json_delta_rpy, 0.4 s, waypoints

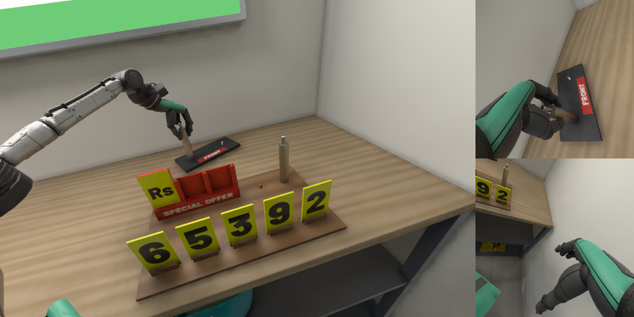R 248 -291 274, 0 0 -100, 99 17 0, 96, tips 15 -12 123, 21 106 124, 4 106 125, -13 107 122, -28 104 102. L 607 523 115, -2 0 -100, -100 6 2, 17, tips 16 -31 124, 24 -63 125, 6 -62 124, -10 -43 56, -22 -42 51. Base. Head 30 18. Camera 212 47 357, 70 48 -53, 48 -87 -14

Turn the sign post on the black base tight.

{"right": {"position": {"x": 0.2, "y": -0.4, "z": 0.0}, "rotation": {"roll": 0.1, "pitch": -0.1, "yaw": -0.5}}, "left": {"position": {"x": 2.2, "y": 0.2, "z": 2.7}, "rotation": {"roll": 0.2, "pitch": -0.8, "yaw": -40.9}, "grip": 0.03, "thumb": {"thumb_x": 1.7, "thumb_y": -24.9, "thumb_z": -9.9}, "index": {"index_x": -2.1, "index_y": 12.5, "index_z": -4.5}, "middle": {"middle_x": -0.4, "middle_y": 9.0, "middle_z": -4.8}, "ring": {"ring_x": -0.1, "ring_y": -0.6, "ring_z": -0.3}, "little": {"little_x": 0.6, "little_y": -0.2, "little_z": 0.7}}, "head": {"pan": -0.7, "tilt": 0.0}}
